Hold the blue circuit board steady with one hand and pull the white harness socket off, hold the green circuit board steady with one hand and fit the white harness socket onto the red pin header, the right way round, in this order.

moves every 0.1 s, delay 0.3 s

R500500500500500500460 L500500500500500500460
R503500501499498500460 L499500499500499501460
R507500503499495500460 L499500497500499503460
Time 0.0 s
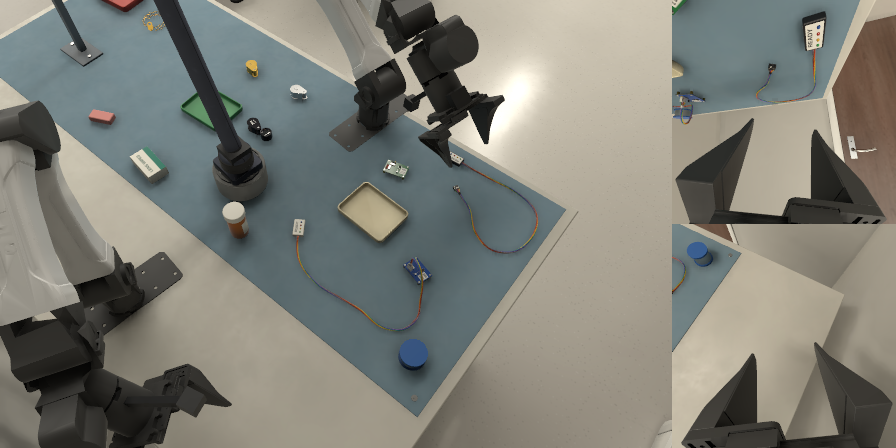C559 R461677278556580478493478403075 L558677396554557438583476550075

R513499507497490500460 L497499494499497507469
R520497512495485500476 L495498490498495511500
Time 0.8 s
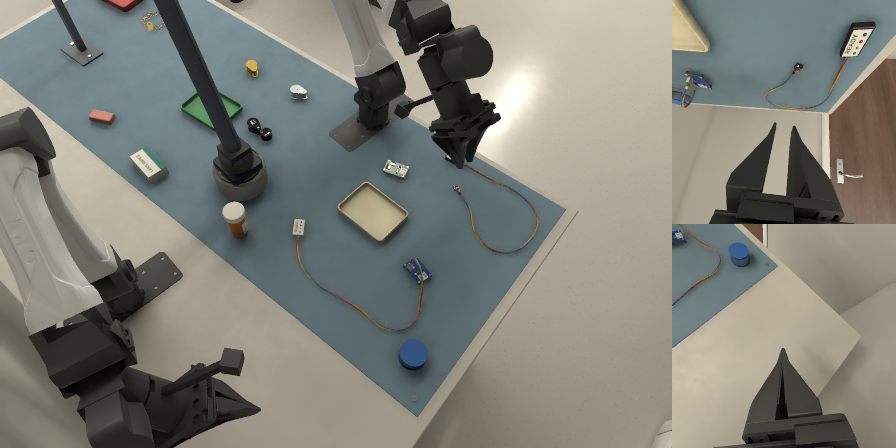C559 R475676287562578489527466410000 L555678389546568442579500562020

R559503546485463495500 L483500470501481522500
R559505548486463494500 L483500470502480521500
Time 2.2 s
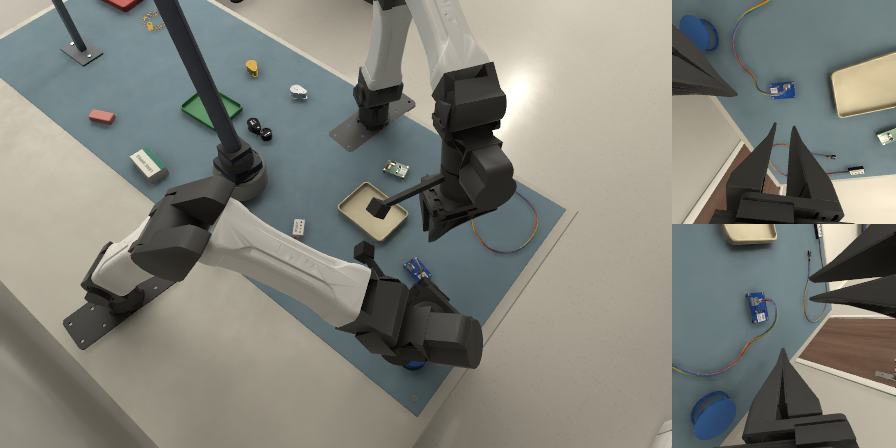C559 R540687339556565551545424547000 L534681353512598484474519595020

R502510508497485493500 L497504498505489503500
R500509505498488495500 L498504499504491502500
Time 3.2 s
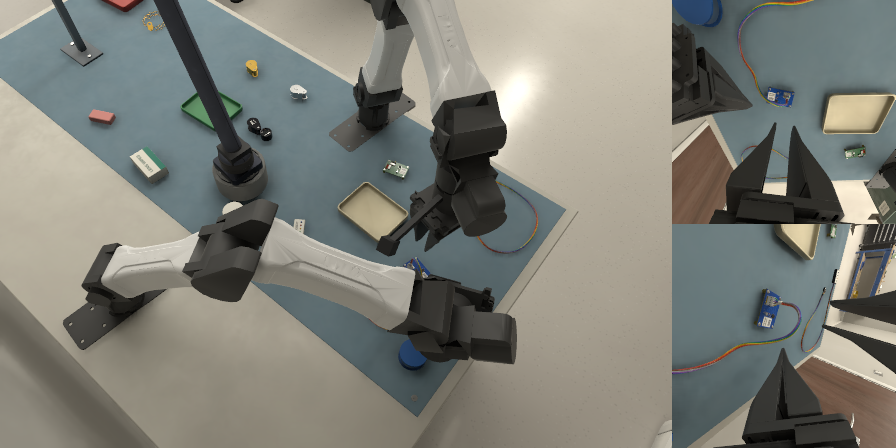C559 R544693345544562565509425565000 L532684351508600498446506584020

R497504504501499500500 L500501500
R496506507501497500500 L500502499500500501500
R494508509501497499500 L499504500
R494507510501497498500 L499505500500499501500
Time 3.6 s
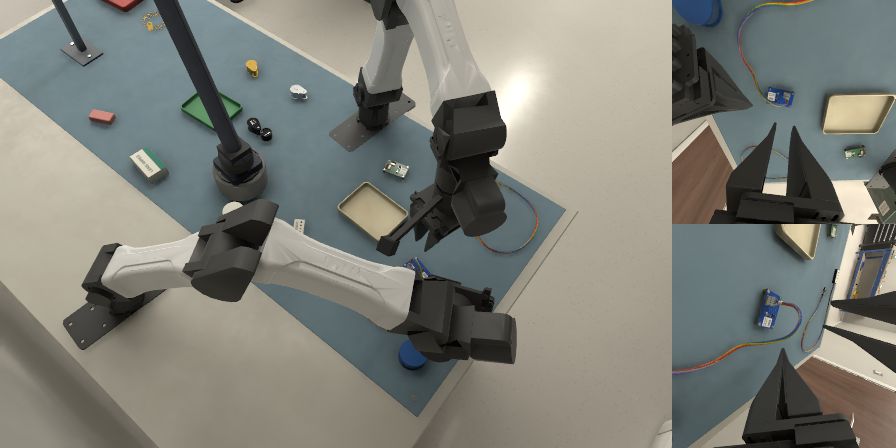C559 R544693345544562565509425565000 L532684351508600498446506584020

R492507508 L498506500500499502500
R493503505 L497506500500500502500
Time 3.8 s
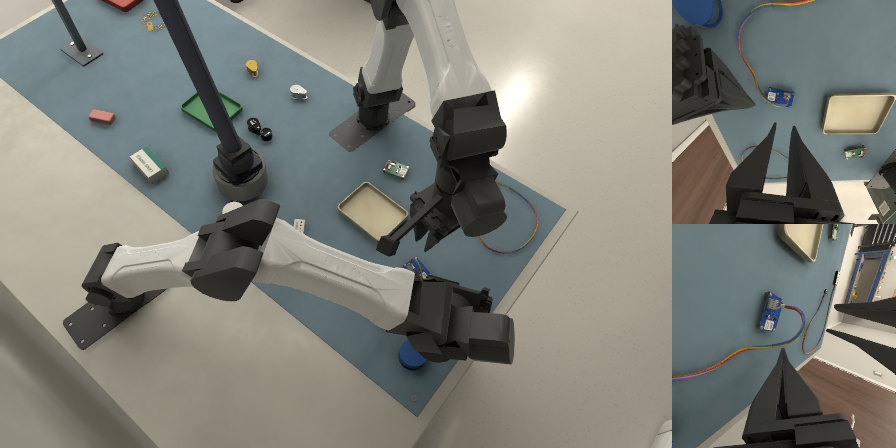C559 R543695346543562566508424565000 L533684351508600498446506584020

R494500503 L497507500
R495499502500500499500 L498508500
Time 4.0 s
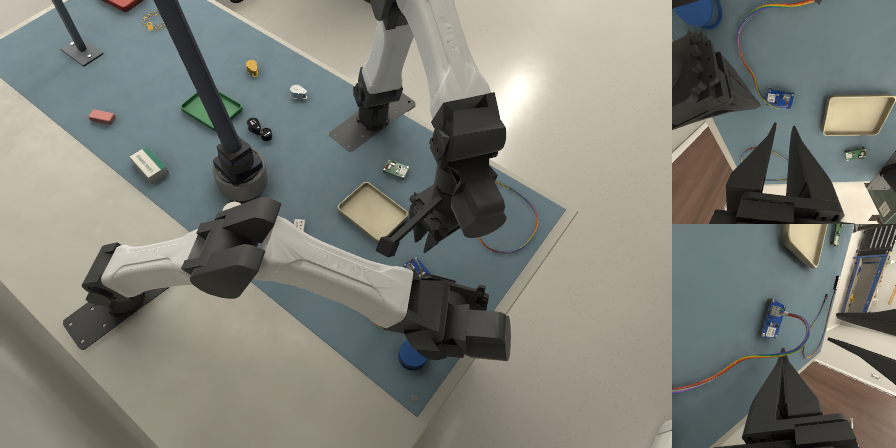C559 R542696348543561567506424565000 L532684351507600498446506584020

R496500502 L498510500
R496502502500500500500 L497513499
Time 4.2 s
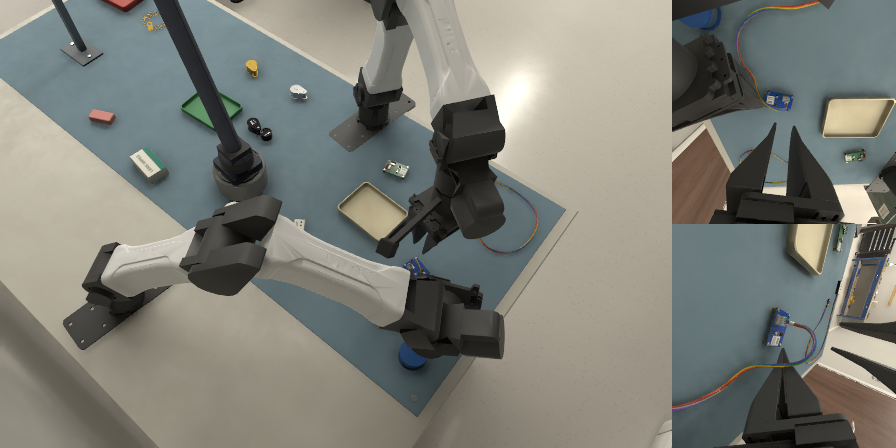C559 R540698349542561567506424565000 L532685351506600497446505584020

R497508501499501502500 L497517499
R496513499498501503500 L497519498
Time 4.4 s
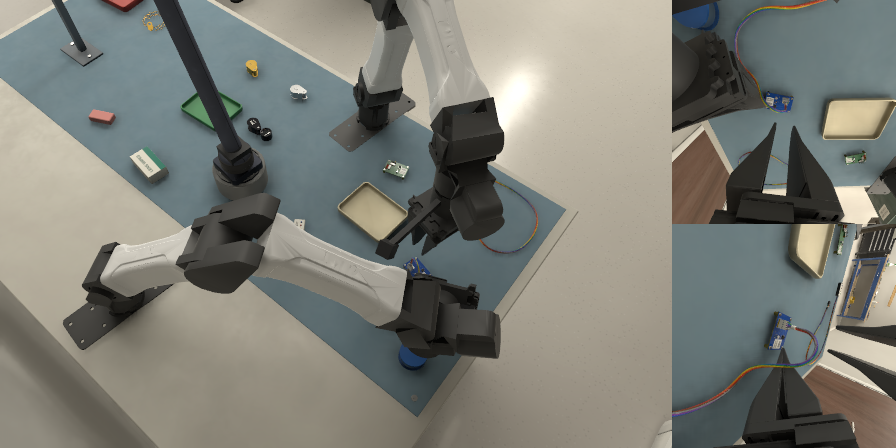C559 R539698349542561567506424565000 L531687351506600497446505584020

R495516498497501504500 L497518499
R492522498496501505500 L496516499
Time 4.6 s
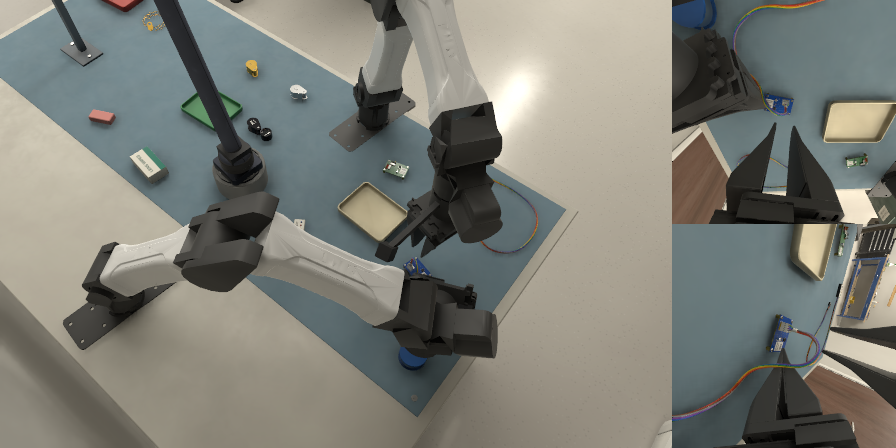C559 R539699349542561567506424565000 L531689350506600497445505584020

R492524497496501506500 L496513500
R491524497 L497511499
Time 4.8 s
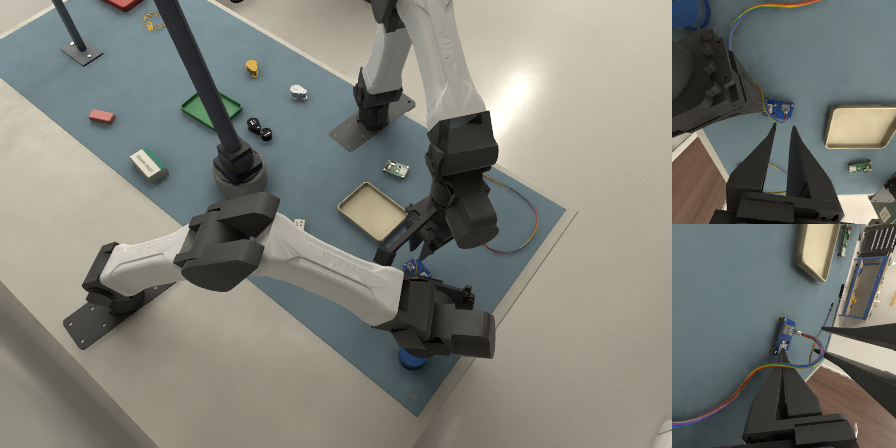C559 R538700349542562567508424565000 L531692350506600497445505584020

R491525498 L497509499
L496507499
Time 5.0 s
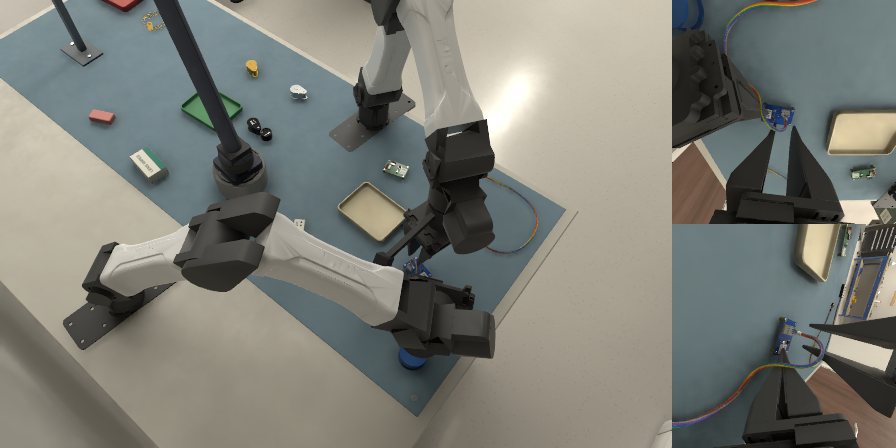C559 R538701349542562567507424565000 L530695350506600497445505584020

R491525497 L497505500
L498504500
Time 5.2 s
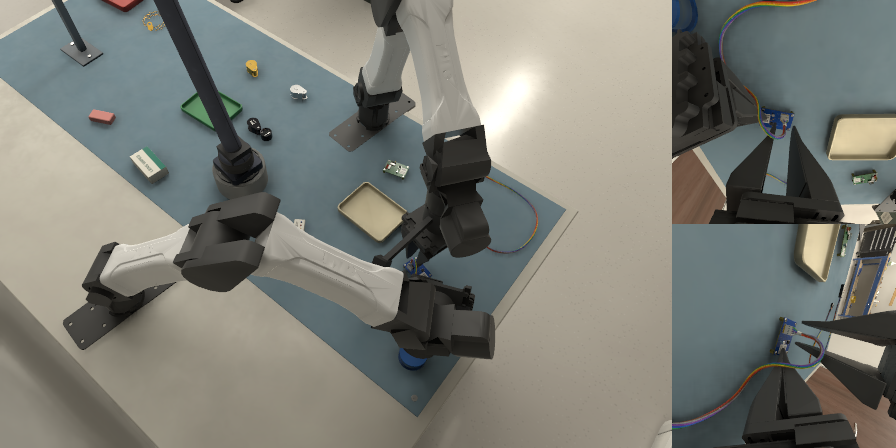C559 R538701349542561567507424565000 L530697349506600497446505584020

L499504500
hold
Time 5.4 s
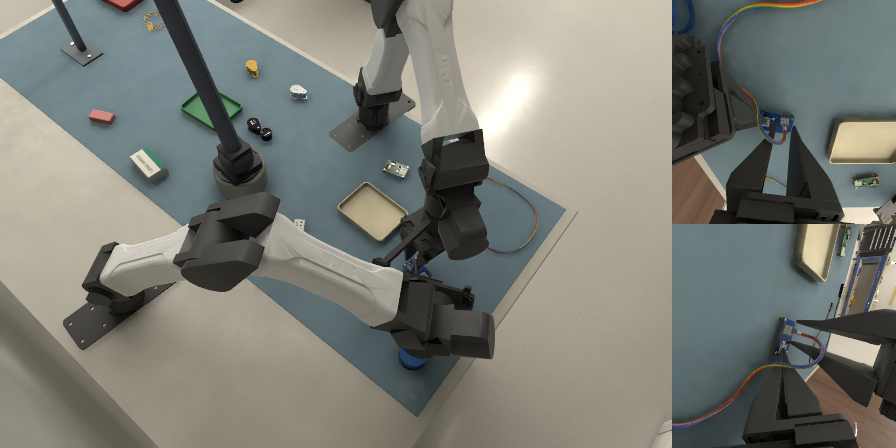C559 R538701349542561567507424565000 L529698349506600497445505584020

hold
hold
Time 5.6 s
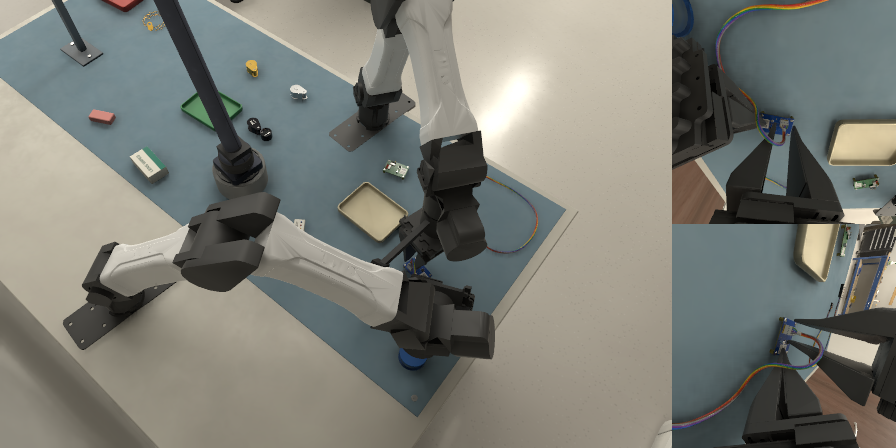C559 R538701349542561567507424565000 L529698349506600497445505584020

hold
R491526497 L499503500
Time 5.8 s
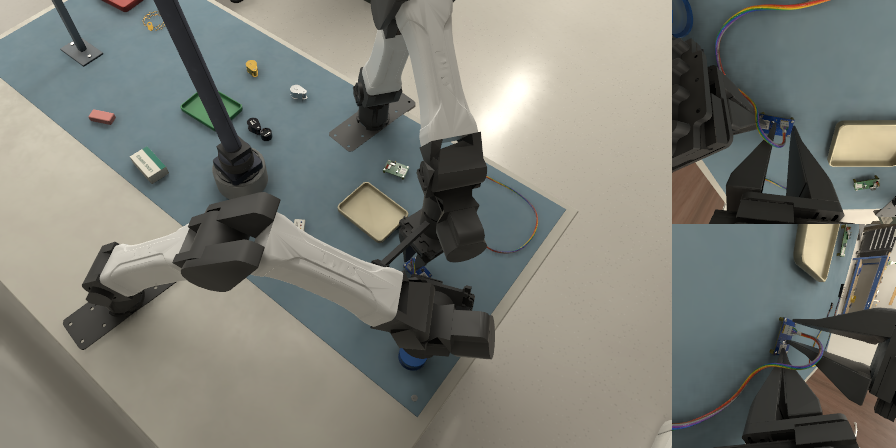C559 R538701349542561567507424565000 L529698349506600497445505584020

R491527496495501507500 L499504500
R491527496 L500504500500501500480
R490528497 L500503500
R490529496 L498503499
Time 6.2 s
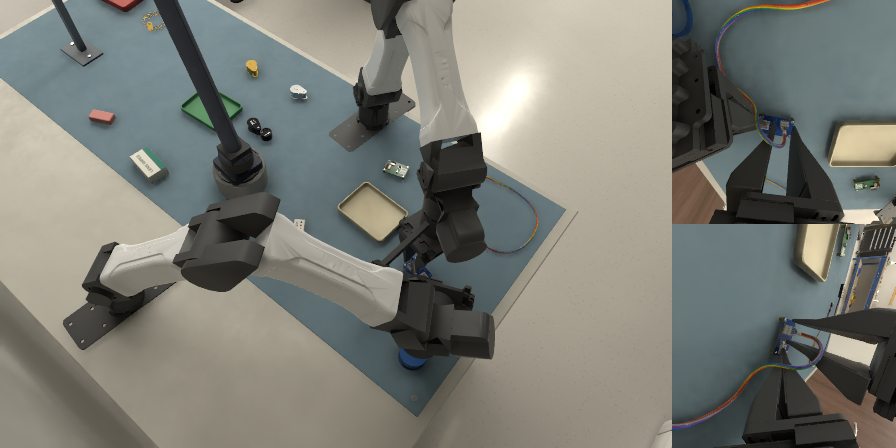C559 R538701349542561567507424565000 L529699349506600497445505584020

R489530496494501508500
hold
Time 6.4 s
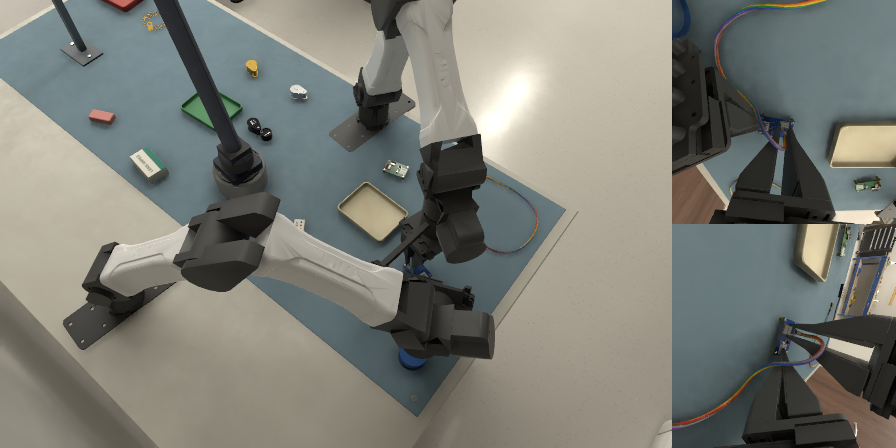C559 R538701349542561567507424565000 L529699349506600497446505584009

L500503499500500499500
R489530496
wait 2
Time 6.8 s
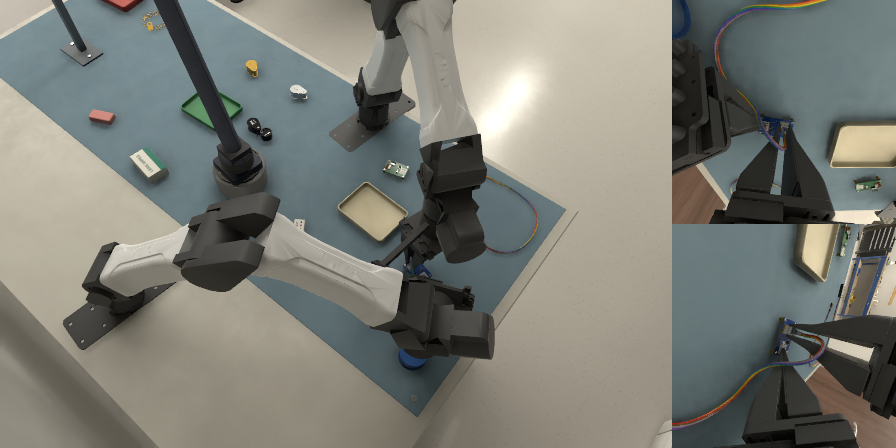C559 R538701349542561567508424565000 L529699349506600497446505584009

R485539494492502510500 L500500497499500500500
R481548492490502513500 L500495495498501500500
R477556490488502515500 L499490493497501500500
R474563488486502517500 L498485490495501501500
R473564487 L499481489494501501500
L498483489494501500500
R475561488487502516500
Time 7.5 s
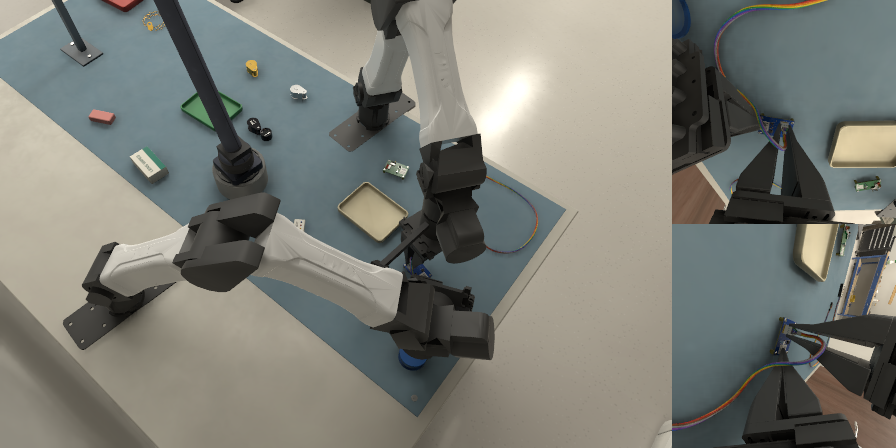C559 R538701349542561567508424565000 L529699349506600497446505584009

R476560489 L499496498
R476560488487502516500 L499498499499500501500
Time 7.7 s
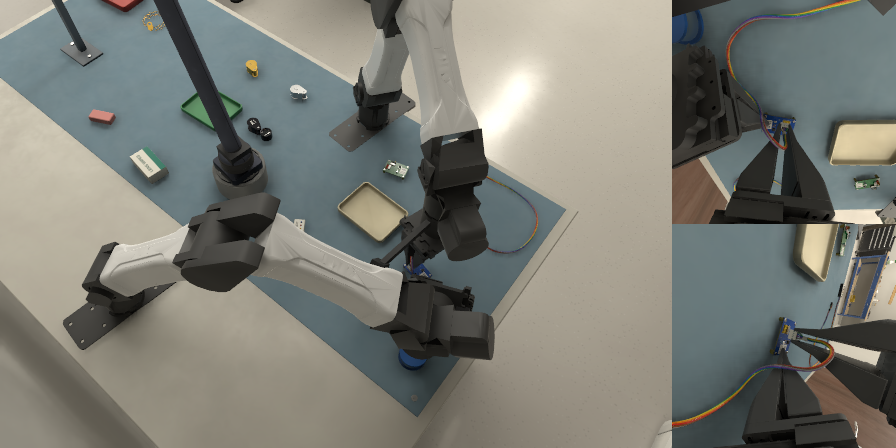C559 R538701349542562567508424565000 L529695347505600494446508584009

R476559488
hold
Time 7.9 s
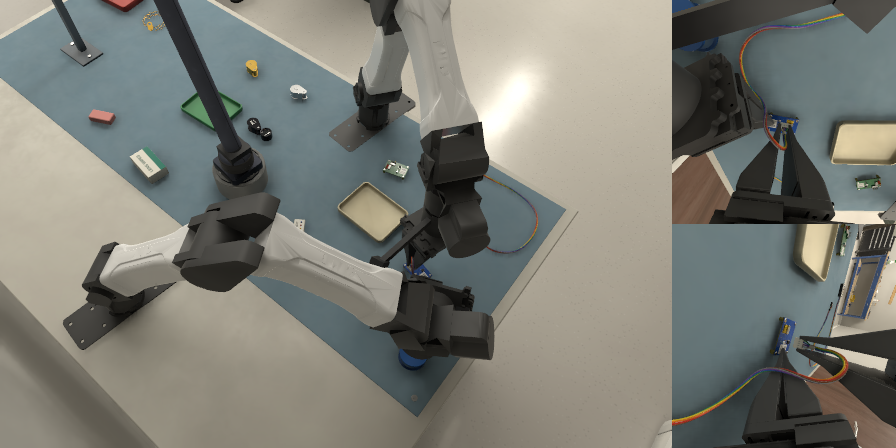C559 R538701349542561567508424565000 L528694346505600492447510584009

hold
R486536493492501509500 L499495502499502500500
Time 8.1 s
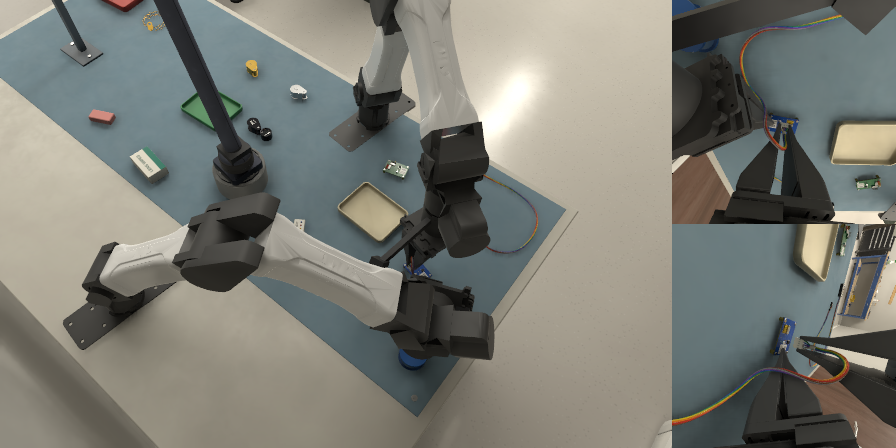C559 R538701349542561567508424565000 L529694346505600491446510584009

R495513497497500503500 L497492506500504499500
R498500500499499501500 L494489512500508499500
R500491502499499500500 L494486519501511499500
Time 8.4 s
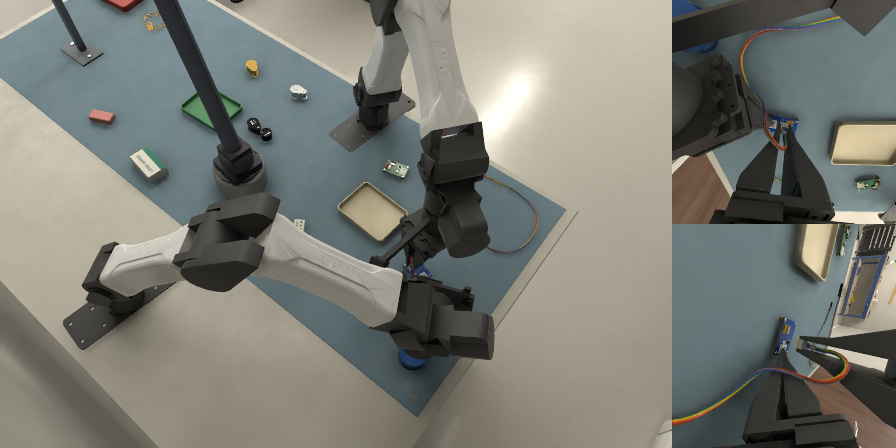C559 R538701349542561567508424565000 L528694346505600491447510584009

R502487502499499498500 L492483527501515498500
R503486502 L492482532501518498500
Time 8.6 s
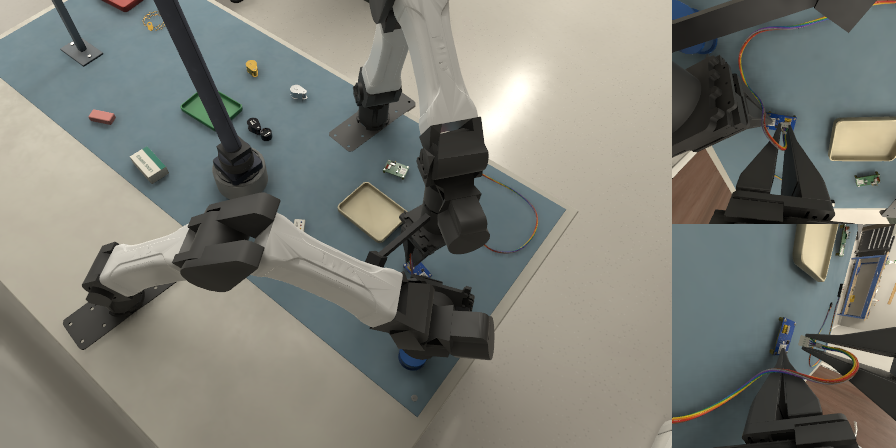C559 R538700349542560568508423564000 L528692347505599491450510586009

R501483507500500498500 L493485539501519498500
R499479515 L493488542501519498500
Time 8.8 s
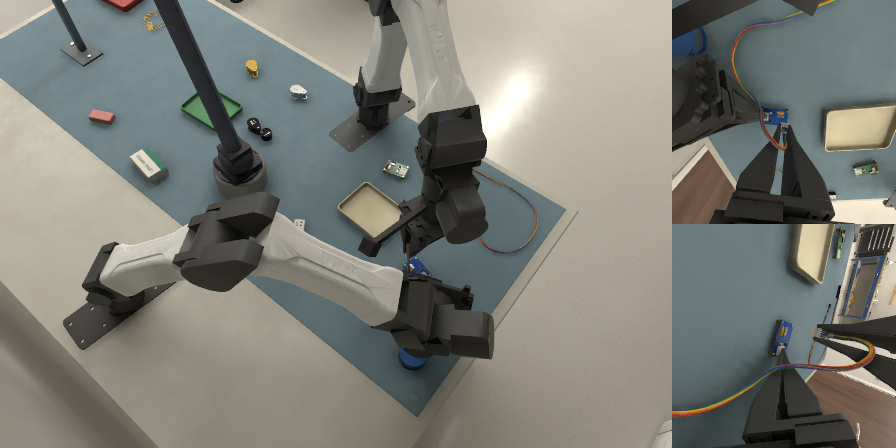C559 R537699350541561568509423563000 L526689351505600492457510590009

R497479525501501499500 L494491545501519497500
R496482534502501500500 L497494546501519497500
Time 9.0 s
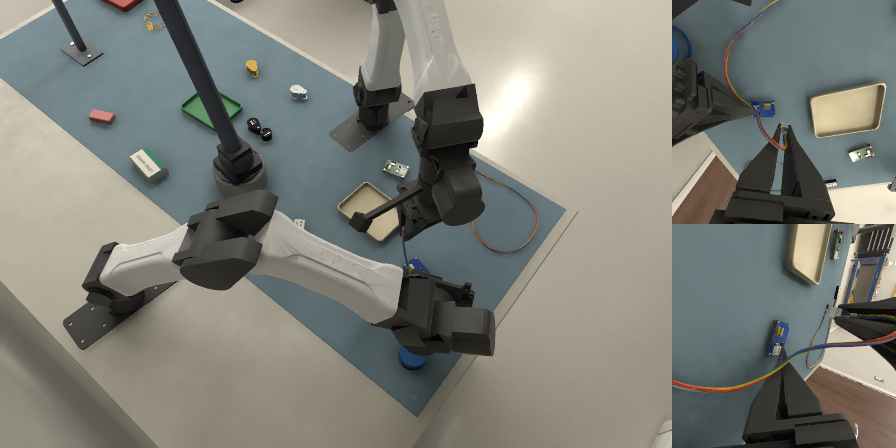C559 R537698350541560568508423563000 L525685358506599491469510594009

R495487541503501501500 L498499546501518498500
R494489546503501501500 L499504546501519498500
